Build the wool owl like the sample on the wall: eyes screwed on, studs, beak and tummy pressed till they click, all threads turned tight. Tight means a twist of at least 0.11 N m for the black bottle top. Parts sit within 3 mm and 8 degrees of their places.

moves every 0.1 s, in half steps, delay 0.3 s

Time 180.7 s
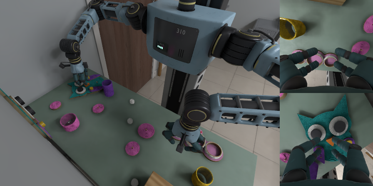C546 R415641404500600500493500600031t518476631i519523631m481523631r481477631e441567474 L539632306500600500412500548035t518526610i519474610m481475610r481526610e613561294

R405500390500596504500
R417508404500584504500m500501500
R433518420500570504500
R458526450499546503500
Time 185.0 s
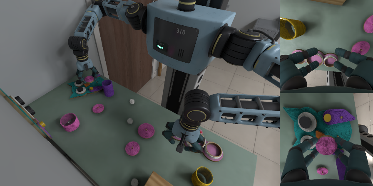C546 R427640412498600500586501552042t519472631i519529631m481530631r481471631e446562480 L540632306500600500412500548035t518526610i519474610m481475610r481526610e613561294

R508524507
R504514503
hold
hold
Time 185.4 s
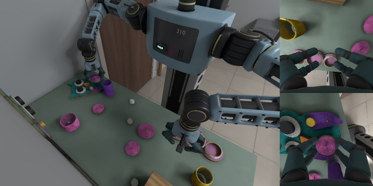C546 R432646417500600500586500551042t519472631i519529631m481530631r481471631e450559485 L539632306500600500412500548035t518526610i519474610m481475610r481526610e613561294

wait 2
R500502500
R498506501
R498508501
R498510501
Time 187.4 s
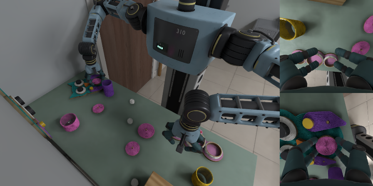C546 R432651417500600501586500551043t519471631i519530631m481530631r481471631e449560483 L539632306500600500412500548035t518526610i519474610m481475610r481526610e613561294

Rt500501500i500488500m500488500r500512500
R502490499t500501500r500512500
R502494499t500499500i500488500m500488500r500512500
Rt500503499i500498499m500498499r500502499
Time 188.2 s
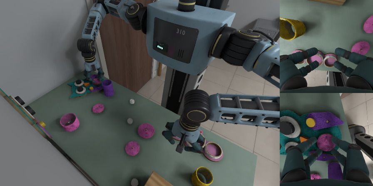C546 R432646417500600501586500551034t519470631i519520631m481520631r481481631e450559484 L539632306500600500412500548035t518526610i519474610m481475610r481526610e613561294

R503504501t500505500i500499500
R503506501t500502499i500496499m500496499r500503499
R503510501t500505498i500491497m500491497r500508497
R501514502t500501500i500499500m500500501r500499500
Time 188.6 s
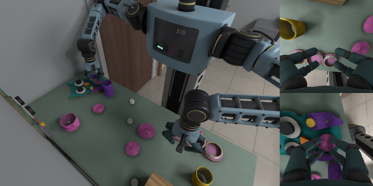C546 R432646417500600500586500551019t519482631i519517631m481516631r481485631e450559484 L539632306500600500412500548035t518526610i519474610m481475610r481526610e613561294

R501518502m500502501r500498501
R501520502
R501524502i500503501m500505501r500496501
R501526502499502498500m500506502r500496502
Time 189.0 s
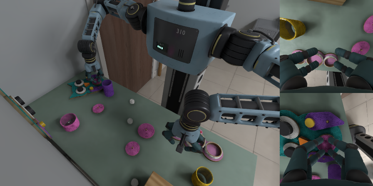C546 R432648417500600500586500551009t519486630i519512630m481511630r481488630e449559484 L540632306500600500412500548035t518526610i519474610m481475610r481526610e613561294

R501528502t500498502i500504502m500507502r500495502
Rt500497502m500507503
R501528502i500505502m500508503r500494502
Rt500496502i500505503m500509503r500493503
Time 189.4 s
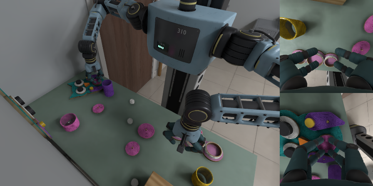C546 R432648417499600500586501551010t519486630i519513630m481511629r481488630e449560484 L540632306500600500412500548035t518526610i519474610m481475610r481526610e613561294

R501518502i500506503m500510504r500492503
R501510502t500496503r500491503
R501500502t500495503i500507503m500511504
R501492502t500488502i500514503m500518503r500484503
R501488502t500486502i500515502m500519502r500484502
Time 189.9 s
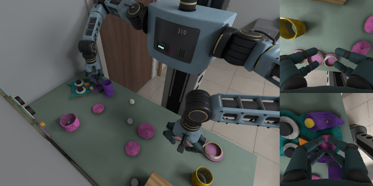C546 R432648417499600500586501550010t519487630i519513630m481512630r481488630e449560484 L540632306500600500412500548035t518526610i519474610m481475610r481526610e613561294

R501482502t500487501i500513501m500516501r500486501
R502474504t500498499i500502499m500502499r500499499
R499466512t500503498i500496498m500494498r500505498
R492454536t500505498m500492498r500507498
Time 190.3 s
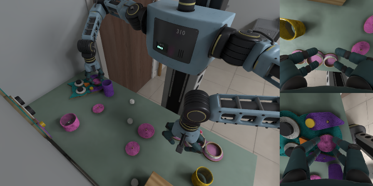C546 R432647417500600500587500550033t519476633i519525633m481527633r481474633e450559484 L539632306500600500412500548035t518526610i519474610m481475610r481526610e613561294

R481442562t500495499i500504499m500502499r500497499e558466544
R474426591t500486500i500514500m500513500r500487500
R469418607t500486500m500513500
R471420606
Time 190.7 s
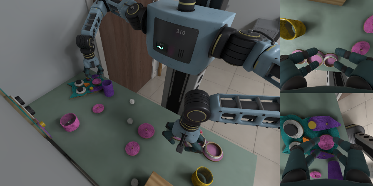C546 R430640422500600500587500550032t519476631i519524631m481525631r481476631e455555488 L539632306500600500412500548035t518526610i519474610m481475610r481526610e613561294

R474430591
R480448569
R485464549
R493480529
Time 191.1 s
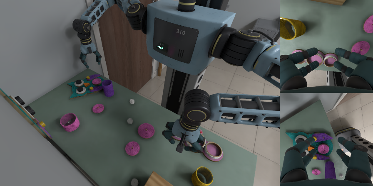C546 R426628437500600500587500550058t519463631i519537631m481537631r481464631e467549495 L540632306500600500412500548035t518526610i519474610m481475610r481526610e613561294

hold
hold
hold
hold
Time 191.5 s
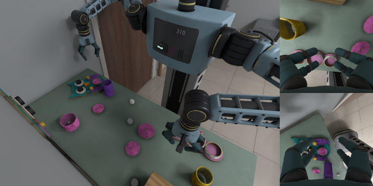C546 R423622445500600500587500550059t519462631i519538631m481538631r481463631e475546498 L539632306500600500412500548035t518526610i519474610m481475610r481526610e613561294

hold
hold
hold
hold
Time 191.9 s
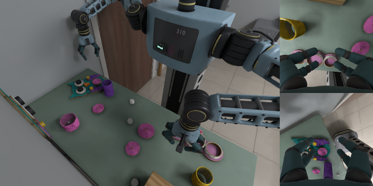C546 R423622445500600500587500550059t519462631i519538631m481538631r481463631e475546498 L539632306500600500412500548035t518526610i519474610m481475610r481526610e613561294

hold
hold
hold
hold
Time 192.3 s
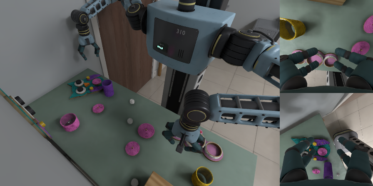C546 R423622445500600500587500550059t519462631i519538631m481538631r481463631e475546498 L539632306500600500412500548035t518526610i519474610m481475610r481526610e613561294

done
